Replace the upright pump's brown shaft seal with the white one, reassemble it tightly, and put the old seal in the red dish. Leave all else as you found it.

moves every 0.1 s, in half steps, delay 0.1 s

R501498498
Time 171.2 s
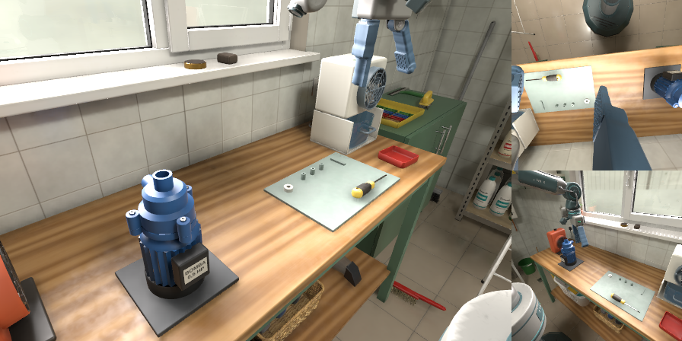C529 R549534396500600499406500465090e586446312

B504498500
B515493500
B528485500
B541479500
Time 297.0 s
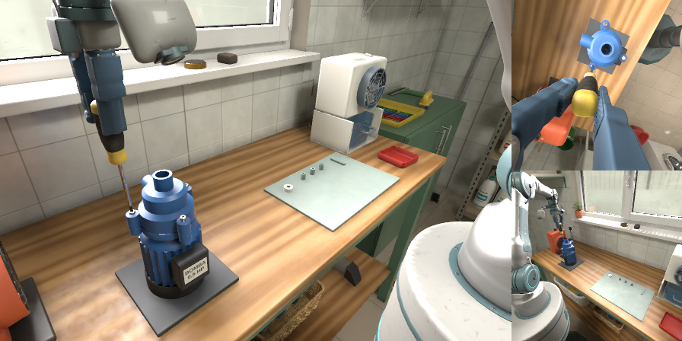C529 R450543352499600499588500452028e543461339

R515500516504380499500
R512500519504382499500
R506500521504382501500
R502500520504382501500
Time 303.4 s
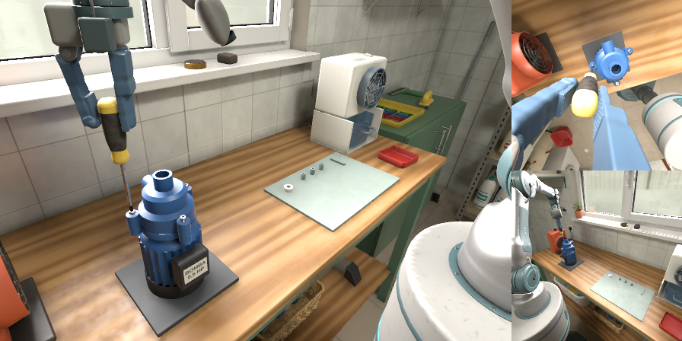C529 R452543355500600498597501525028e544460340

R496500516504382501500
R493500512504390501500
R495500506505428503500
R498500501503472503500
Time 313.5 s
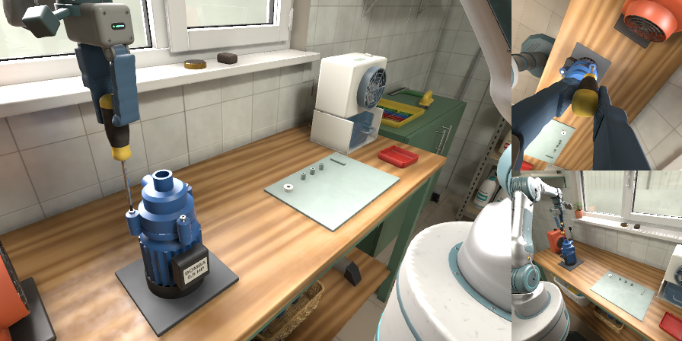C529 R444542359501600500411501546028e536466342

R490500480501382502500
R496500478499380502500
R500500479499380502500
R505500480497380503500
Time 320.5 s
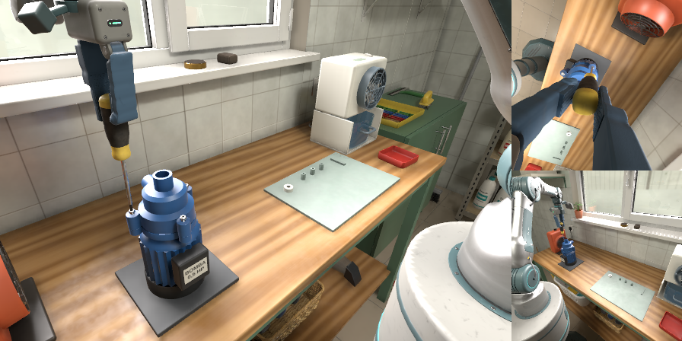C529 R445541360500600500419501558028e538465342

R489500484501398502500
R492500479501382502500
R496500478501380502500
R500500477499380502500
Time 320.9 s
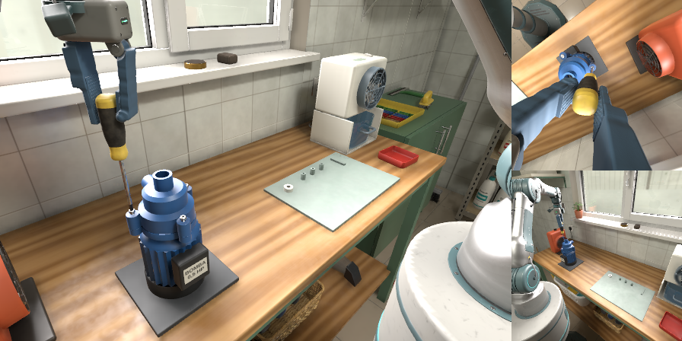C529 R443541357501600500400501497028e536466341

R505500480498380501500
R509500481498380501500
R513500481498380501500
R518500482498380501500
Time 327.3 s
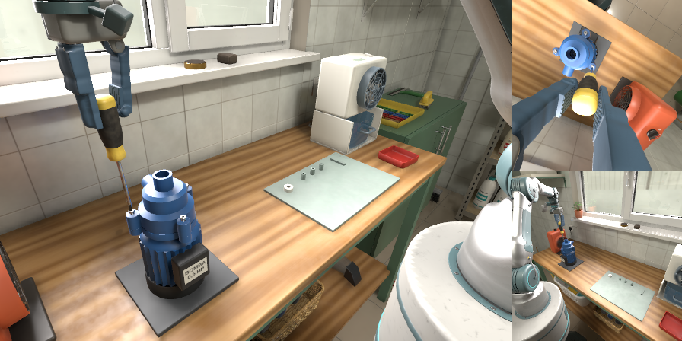C529 R443541353500600500450501413028e537465339

R521500487499386498500
R523500493499386498500
R522500498499386498500
R523500501499386498500
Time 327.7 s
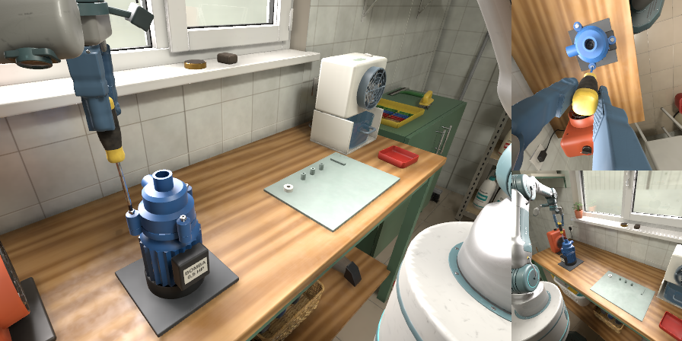C529 R447541351499600500540500408028e542462338

R523500506501388498500
R519500509501392498500
R513500509501410498500
R506500507502434499500
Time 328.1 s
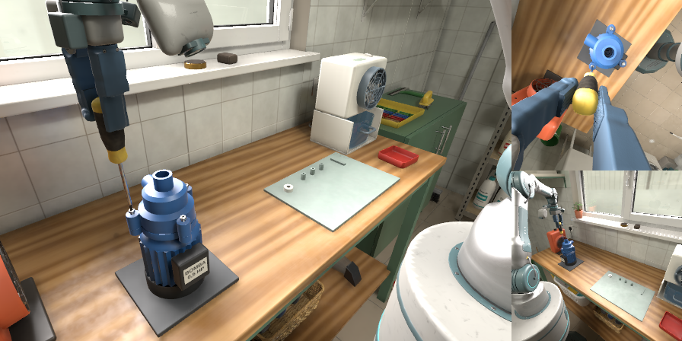C529 R450541352499600499590500456028e544460339

R502500501502466499500
hold
hold
R502500499501500502500
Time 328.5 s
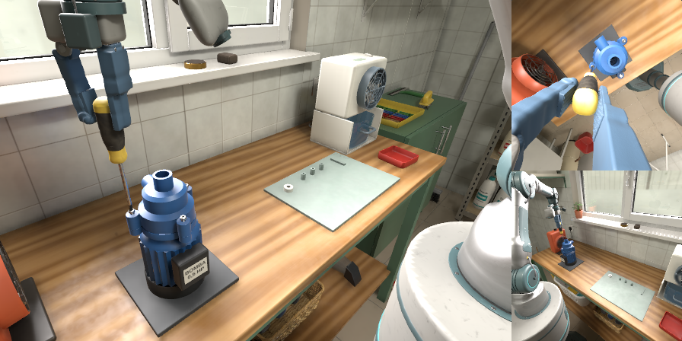C529 R451541353501600499599499485028e543461339

hold
hold
R502498499
R502494499501500502500
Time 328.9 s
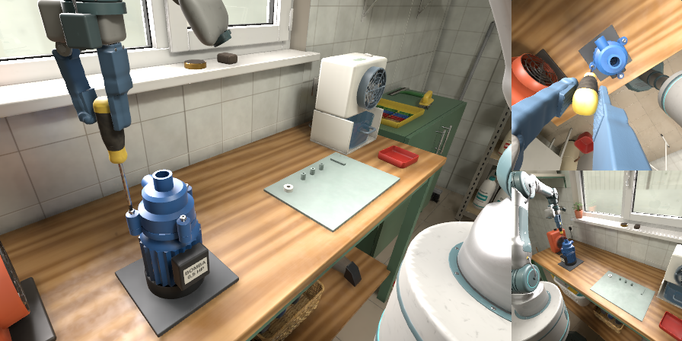C529 R451541353500600499599499486028e544460339

R502488499501498502500
R504478499
R501464498501508502500
R503450497501520502500
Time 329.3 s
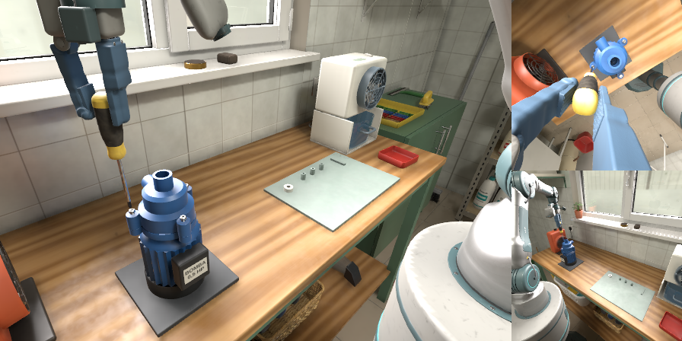C529 R451538353500600499599500485028e544460339

R507438502500538500500
R514432513500554500500
R529436533500566500500
R542446552500572500500
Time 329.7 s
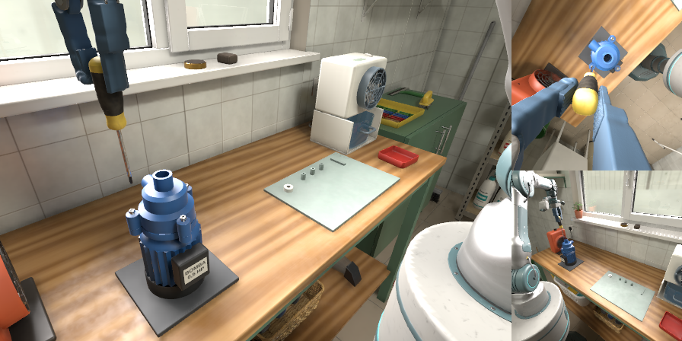C529 R452527355500600500590500457028e546459339

R558464568500574500500
R567480578500572500500
R571492585500568500500
R570500588500566500500
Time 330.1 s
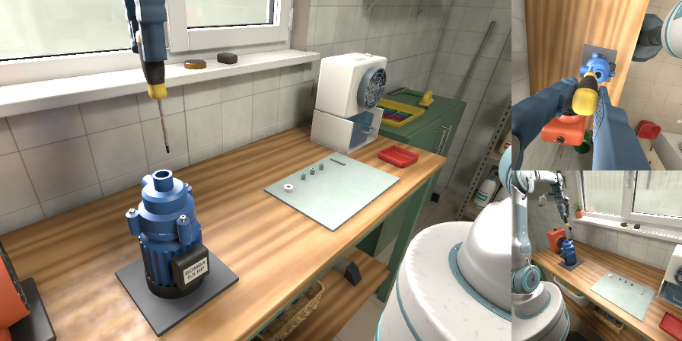C529 R463521370500600499556500417028e554455343

R567504587500564500500
R569508586502562499500
R569512586502560499500
R569516586502558499500
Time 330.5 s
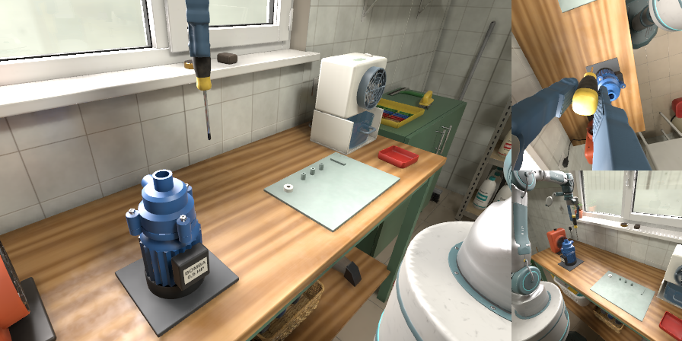C529 R477523388500600499513499401028e562452347

R569520584502554499500
R568526582502550499500
R568532582502546499500
R568534582500544500500
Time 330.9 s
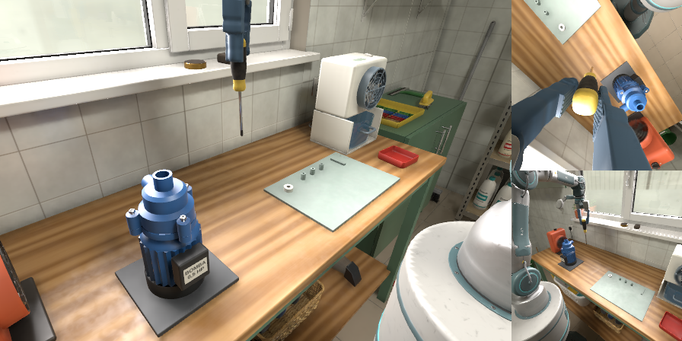C529 R491528406500600499474499403028e568451351

R567536580500544500500
R567536580502544499500
R567536580502544499500
R567534580502544499500
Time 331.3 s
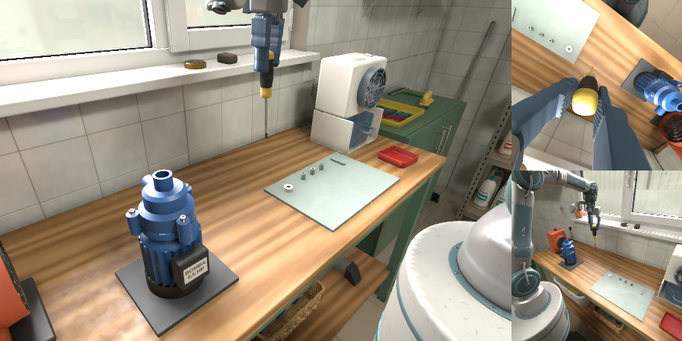C529 R504536423500600499445499417028e571451357

R568534582502544499500
R567536580502542499500
R566540581502542499500
R567542578502540499500
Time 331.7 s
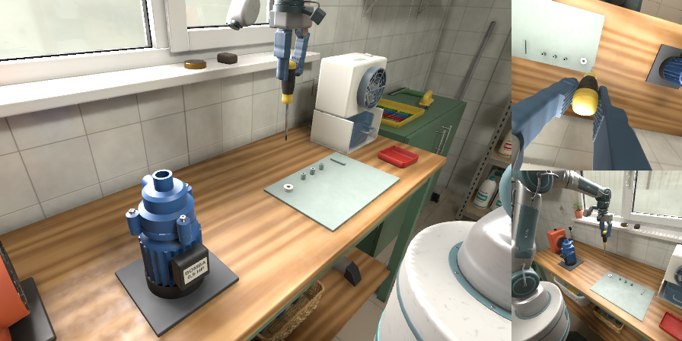C529 R518544441500600499421499438028e572454366

R566544576502538499500
R566544574502536499500
R566546574502536499500
R566548574502534499500
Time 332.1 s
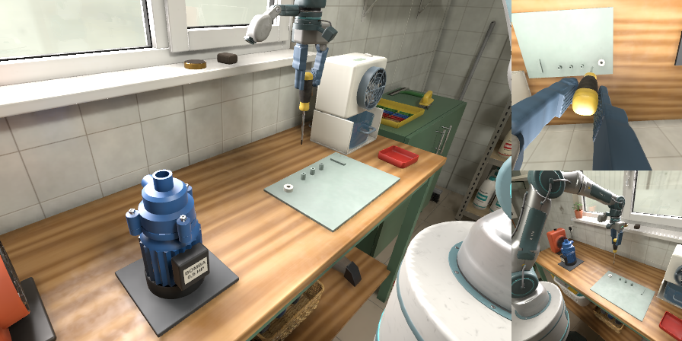C529 R531554457500600499407499462028e574458376

R566548574502534499500
R563548573502534499500
R560548568502532499500
R555548561504528499500
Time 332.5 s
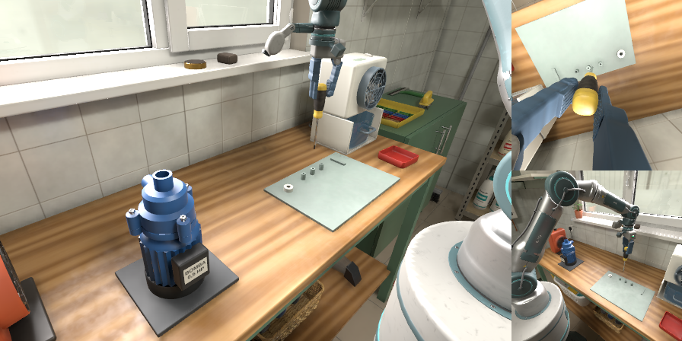C529 R544565473500600499401499487028e577465388

R547548547506522500500
R537546533506514500500
R526542517506506500500
R517536508506502500500
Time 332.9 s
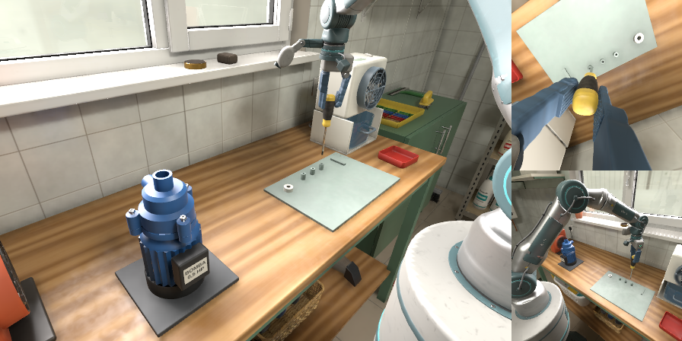C529 R554575482499600502400499501028e579471397

R511524501506500500500
R506512500504500501500
R502504499
hold
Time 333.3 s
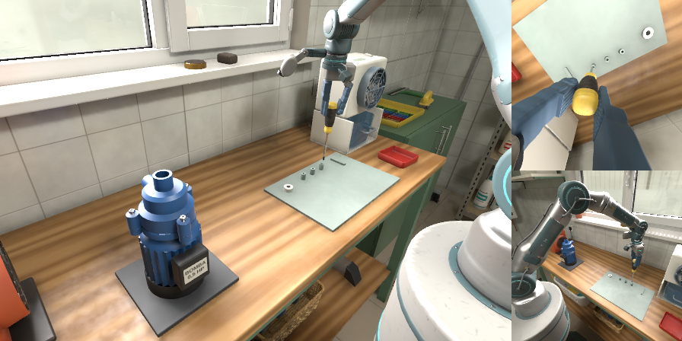C529 R556581483499600505400499501028e580472398

hold
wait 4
R499496496
hold
hold
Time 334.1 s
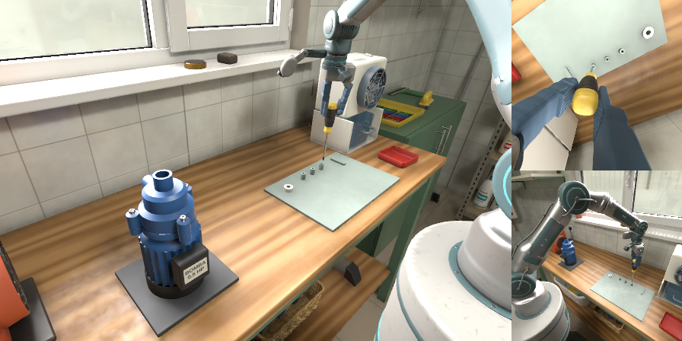C529 R555581483499600505400499501028e580472398

hold
R499500498
R499504498
R500506500
R500506500
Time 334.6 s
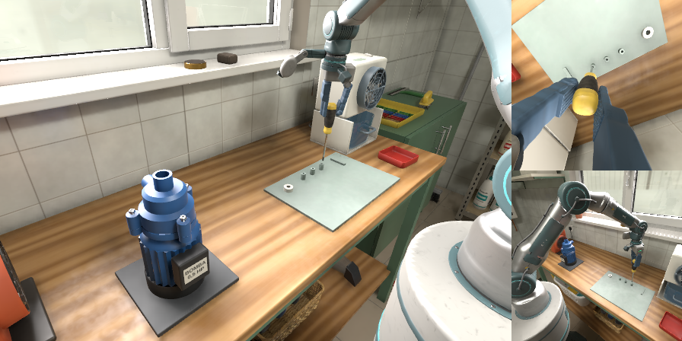C529 R555581483499600505400499501028e580472398

R500506500
R500506500
R500506500
R501508498
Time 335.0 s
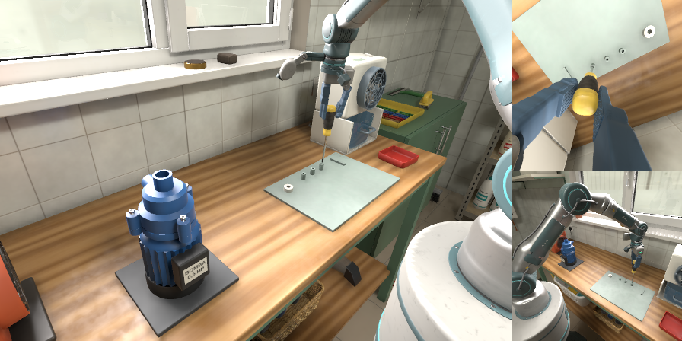C529 R555583483499600505400499501028e580473399

R501508498
R501508498
R499508498
R501510498
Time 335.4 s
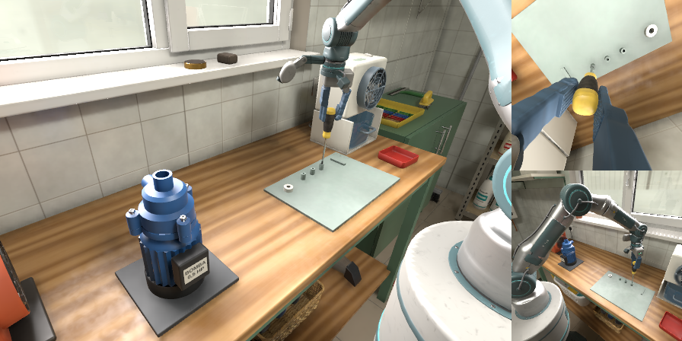C529 R555586484499600505400499501028e580474400

R501510496
R499498498
hold
hold
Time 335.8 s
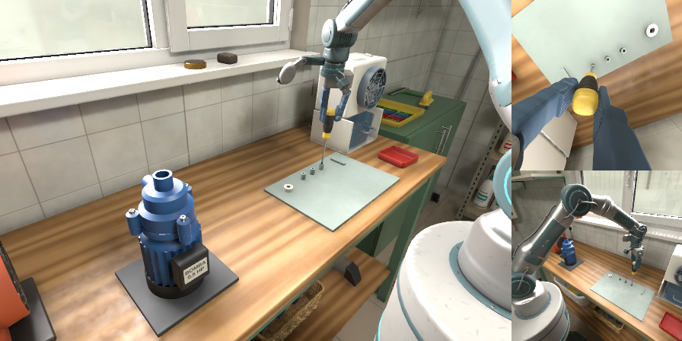C529 R555586484499600505400499501028e579474400

hold
R503494495
hold
hold
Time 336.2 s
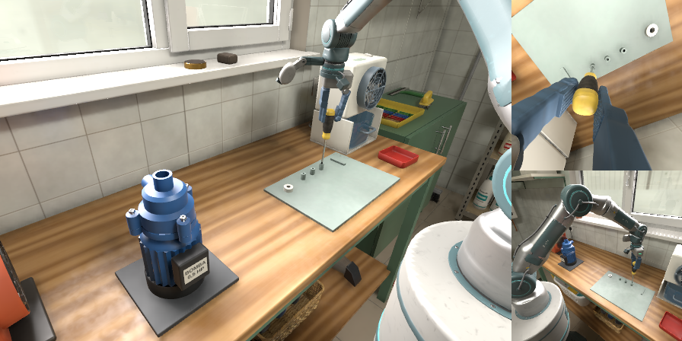C529 R555586484499600505400499501028e580474400

hold
hold
R501500498
R501506498
R499508498
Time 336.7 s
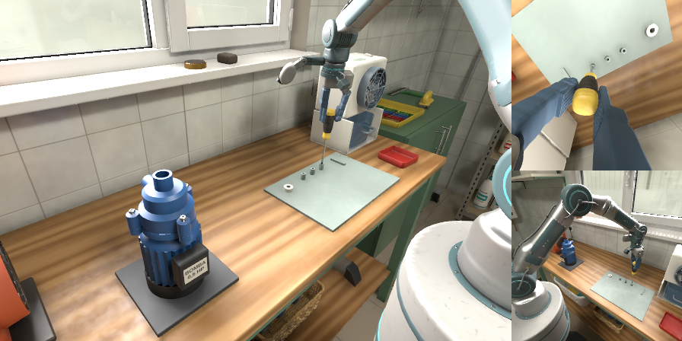C529 R555586484499600505400498501028e580474400

R499510496
R499508496
R501508498
R501508498
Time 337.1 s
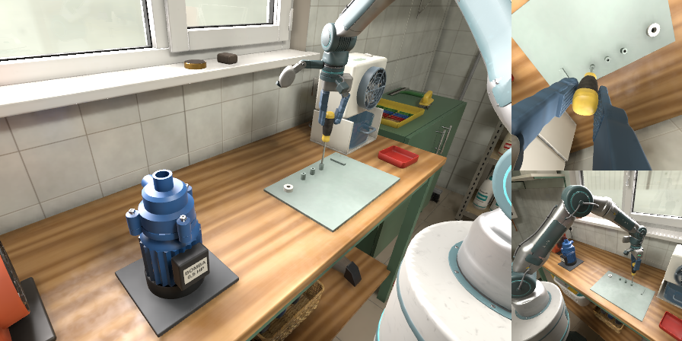C529 R555588484499600505400499501028e579475401

hold
R499498498
R501498498
R501498498
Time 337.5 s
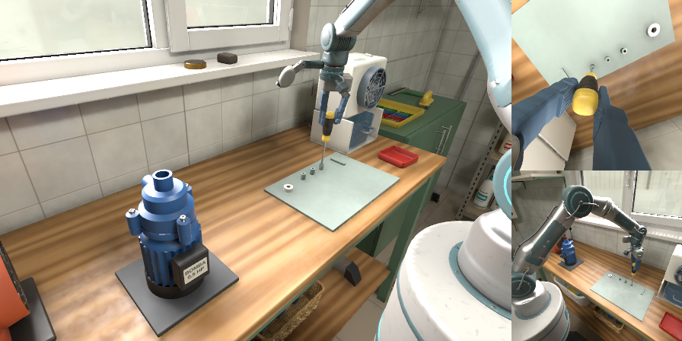C529 R555588484499600505400499501028e579475401

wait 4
R501500498
R501504498
R501506498
hold
R501508498
hold
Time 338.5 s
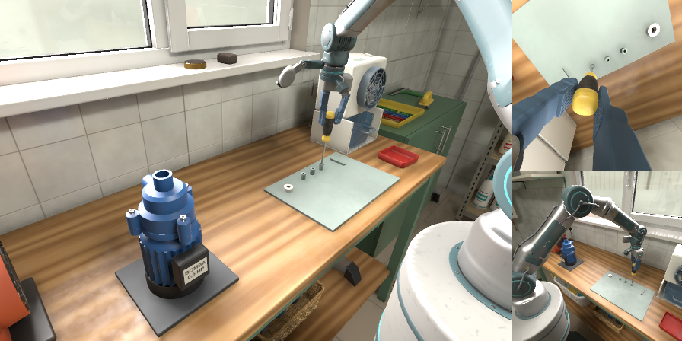C529 R555588484499600505400499501028e579475401

hold
R501498498
hold
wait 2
R501496498
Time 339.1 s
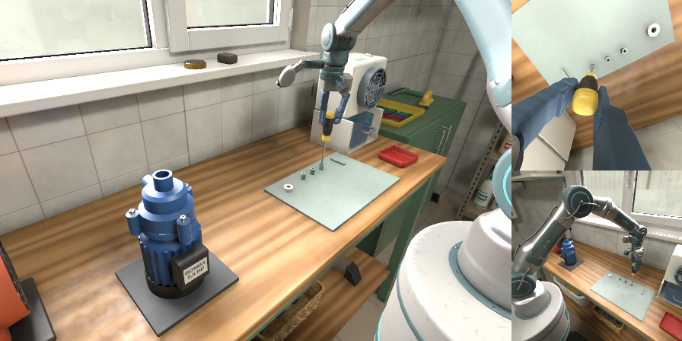C529 R555588484499600505400499501028e579475401

hold
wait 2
R499496496500500500526
hold
hold
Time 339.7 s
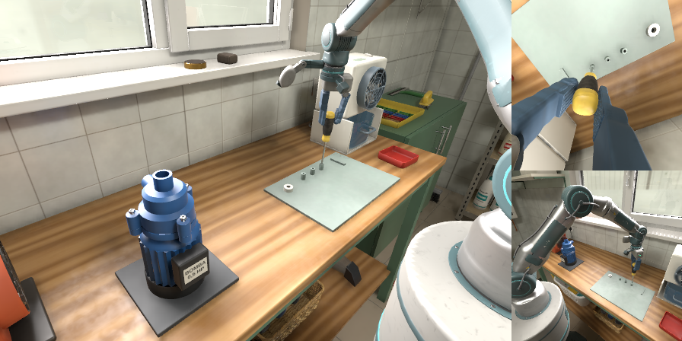C529 R555588484499600505400499501033e579475401

R501498498
hold
hold
hold
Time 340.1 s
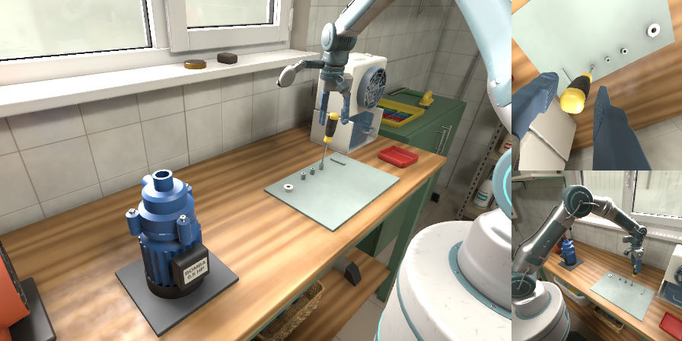C529 R555588484499600505400499501054e579475401

hold
R498502499
R497502497
R495484497
R495456497
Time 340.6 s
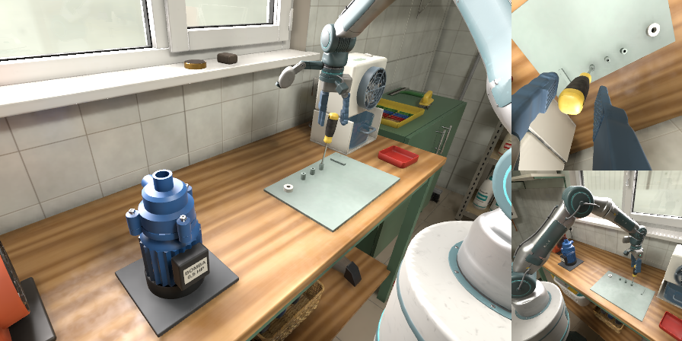C529 R555589484499600505400499501054e579475401

R493428496
R491416490500498500500
R483418478500496500500
R472434460499494498500
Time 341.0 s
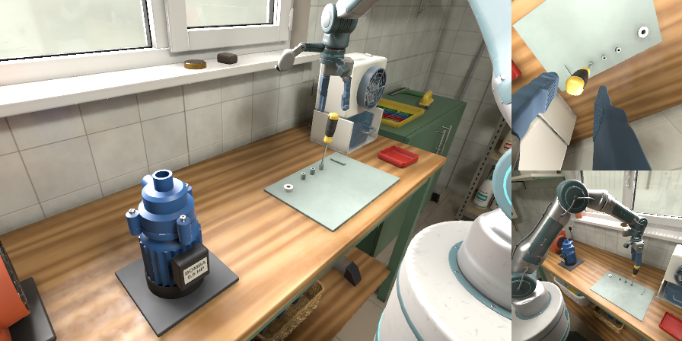C529 R553575483499600505400499500054e580471397

R455456440499490498500
R441474426498486501500
R433488415498484501500
R432492410498484499500
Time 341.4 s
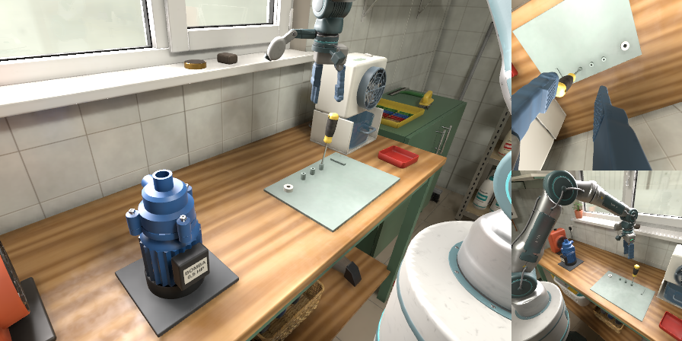C529 R541567468499600505400499491054e577462384

R431494408498484499500
R432494410498486501500
R432494412498486501500
R432494410498484501500
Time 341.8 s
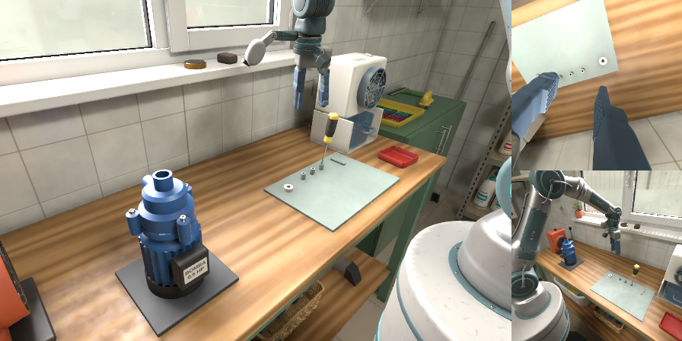C529 R529566452499600504402500482054e573459377

R430494410498484501500
R430494410498484501500
R432494412498484501500
R432494412496484501500
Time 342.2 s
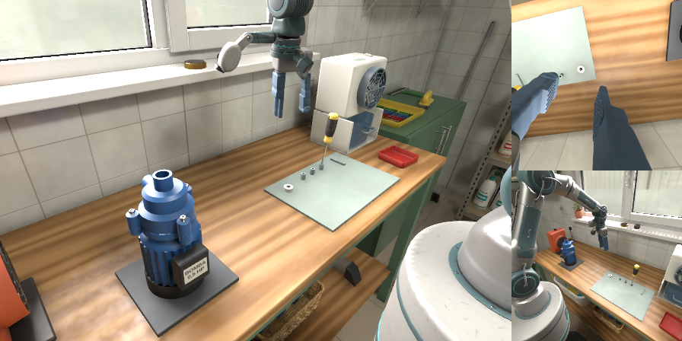C529 R514565433500600504404501470054e569455367

R434494409496484501500
R432492410498484501500
R432492410498484501500
R432494412498486501500
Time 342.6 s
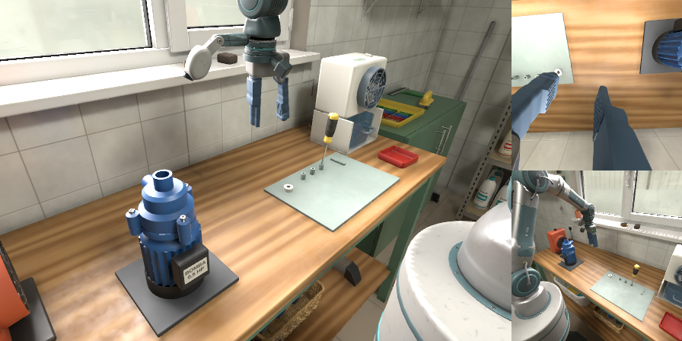C529 R499564415500600503409501459054e565454360

R434494411496486501500
R434494411496484501500
R432494412498484501500
R432494412498484501500
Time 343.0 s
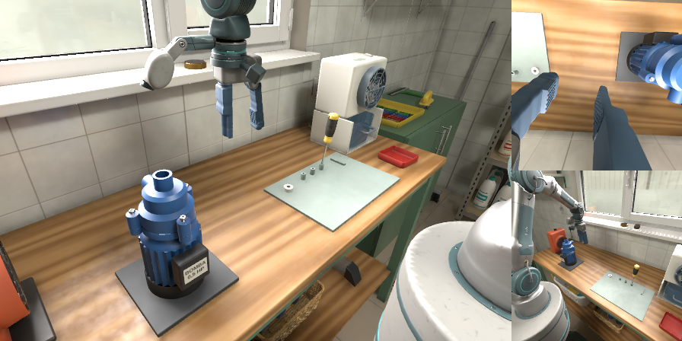C529 R485563397500600502414501450054e560455354

R432494412498484501500
R434492411496484501500
R434492411496484501500
R435494413498484501500
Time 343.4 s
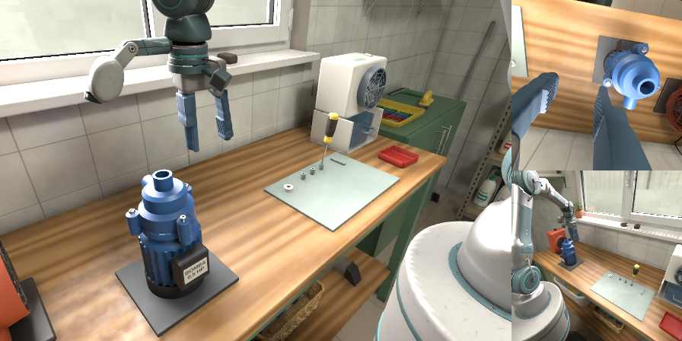C529 R470563378500600501420501440054e552457348

R439494420498486501500
R449494432499488502500
R465494452499492502500
R480496468498494501500
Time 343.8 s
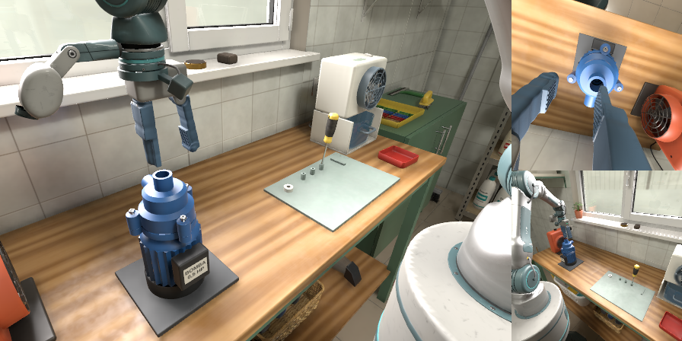C529 R458562363500600501426501433054e545460343

R492496486
hold
hold
hold
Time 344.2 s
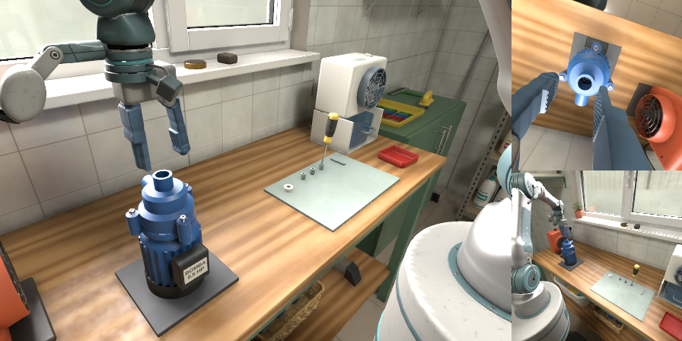C529 R456562360501600500427500431054e543461342

R503498497
hold
R504498499
R506498498
hold
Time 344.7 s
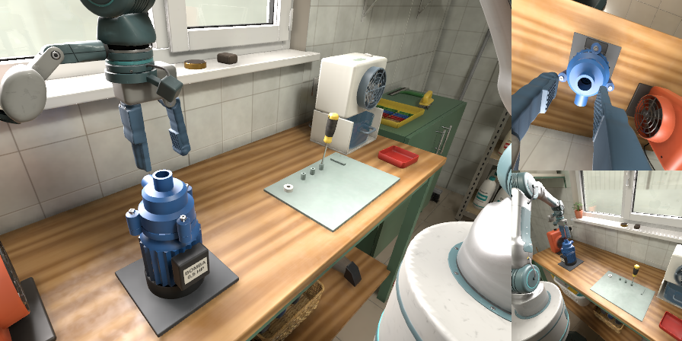C529 R456562360500600500427500431054e543461342

hold
hold
R504506499501500502494
R504518499
R506530500
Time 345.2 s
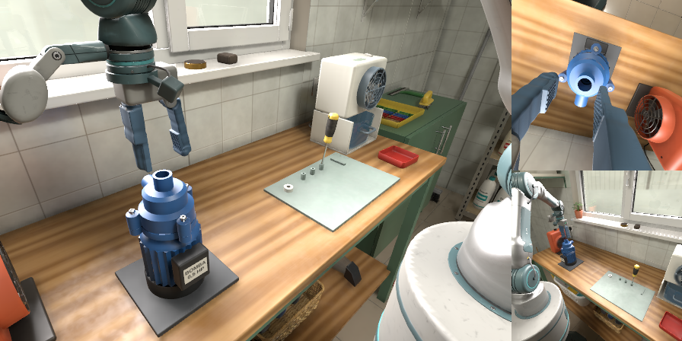C529 R456563360500600500427500431054e543461342

R506536500
R504536499
R504530499
R504520499
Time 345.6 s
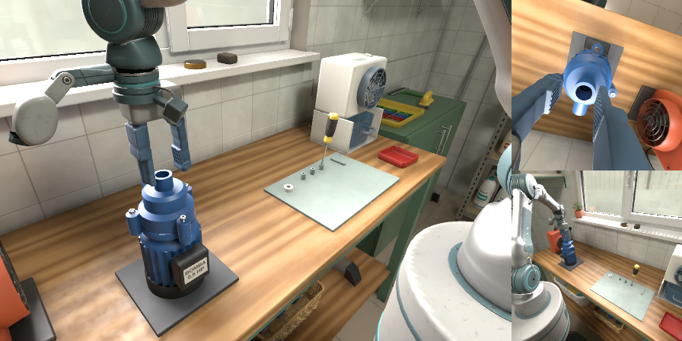C529 R457570360500600500427500431048e541463343

R506512500
R504506501
R504504499
hold
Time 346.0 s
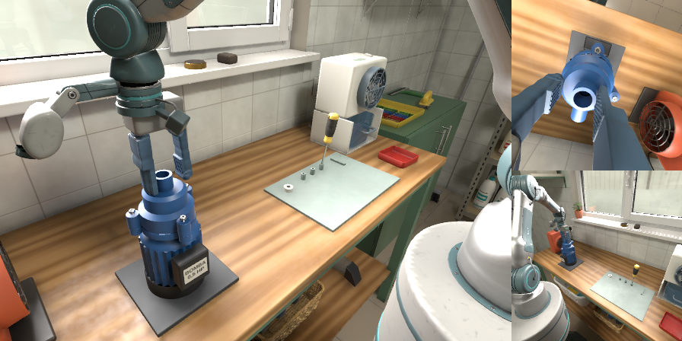C529 R457574360500600500427500431048e540463343

hold
R504500499500500500460
R504500499500500500460
R504500499500500500460
R504500499500500500460
R501500498500500500467
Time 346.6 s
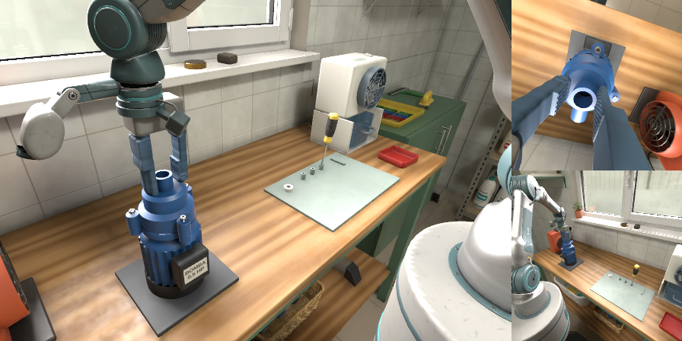C529 R457574360500600500427500431033e540464343

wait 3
R501496498
R501492498
R501488498
R503484497
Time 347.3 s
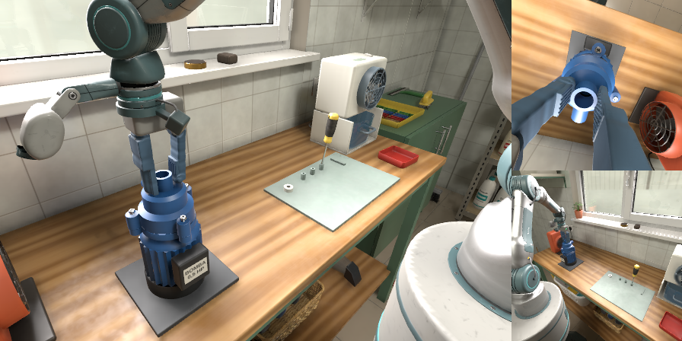C529 R457574360500600500427500431032e540464343

R504478499
R504476499
hold
R502482499
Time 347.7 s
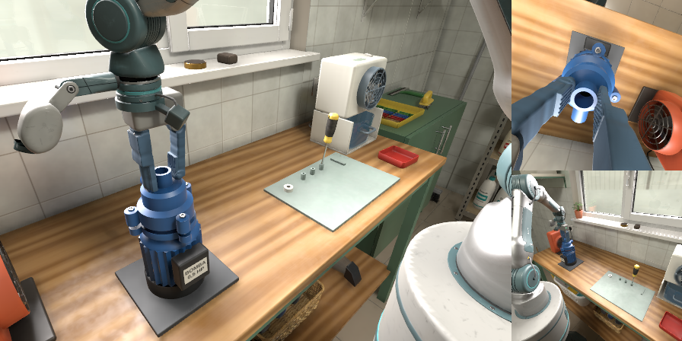C529 R457572360500600500427499431032e541463343

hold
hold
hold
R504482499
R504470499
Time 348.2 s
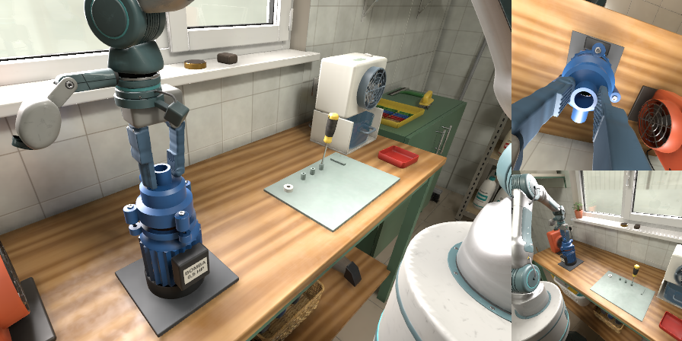C529 R457571360500600500427499431032e541462343

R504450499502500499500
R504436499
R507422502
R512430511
